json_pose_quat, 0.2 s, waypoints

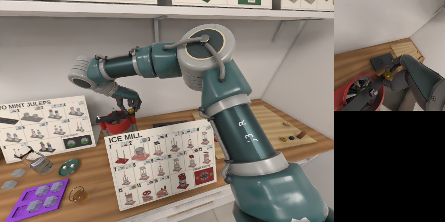R 571 37 266, 0 0 -100, 47 -88 0, 24, tips 16 27 124, 24 65 126, 6 67 126, -10 42 56, -22 42 51. Base. Head -14 37. Camera 139 -22 570, 77 -20 -61, -25 -97 0
{"arm": {"position": [0.571, 0.037, 0.266], "rotation": [0.002, 0.970, 0.245, -0.001], "gripper": 0.024, "thumb": [0.016, 0.027, 0.124], "index": [0.024, 0.065, 0.126], "middle": [0.006, 0.067, 0.126], "ring": [-0.010, 0.042, 0.056], "little": [-0.022, 0.042, 0.051]}, "base": [0.000, 0.000, 0.000], "head": [-0.250, 0.650]}

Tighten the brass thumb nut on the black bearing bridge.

{"arm": {"position": [0.571, 0.038, 0.267], "rotation": [0.000, 0.915, 0.403, 0.000], "gripper": 0.026, "thumb": [0.015, 0.025, 0.124], "index": [0.024, 0.067, 0.126], "middle": [0.006, 0.069, 0.126], "ring": [-0.010, 0.041, 0.056], "little": [-0.021, 0.042, 0.051]}}
